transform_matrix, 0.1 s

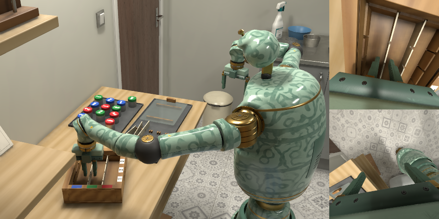R 341 -353 990, 0 0 -100, -100 8 0, 110. L 595 445 891, 0 0 -100, -84 -54 0, 26. Base. Camera -265 1297 1820, 46 -75 -48, -85 -53 1
right matrix: -0.078 -0.997 0.002 0.341 -0.997 0.078 0.000 -0.353 0.000 -0.002 -1.000 0.990; gripper: 0.110
left matrix: 0.539 -0.843 -0.001 0.595 -0.843 -0.539 0.003 0.445 -0.003 -0.001 -1.000 0.891; gripper: 0.026
base: 0.000 0.000 0.000

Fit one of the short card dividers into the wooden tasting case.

left matrix: 0.538 -0.843 -0.001 0.595 -0.843 -0.538 0.006 0.446 -0.006 -0.002 -1.000 0.905
